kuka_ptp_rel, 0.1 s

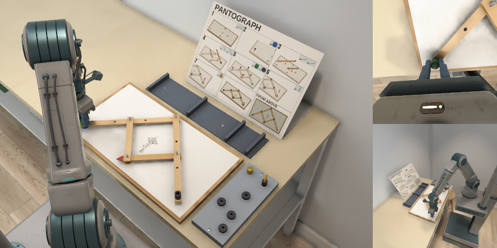R joints -49 37 6 108 -7 36 61, 352 396 845, 0 0 -100, -3 -100 0, 21. Torso joints 496. Camera -96 -452 1853, 49 44 -76, 65 -76 -2

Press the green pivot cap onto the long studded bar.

PTP_REL {A1 -0.03, A2 0.36, A3 -0.05, A4 -0.09, A5 -0.04, A6 -0.25, A7 0.02}
GRIP(10.0)
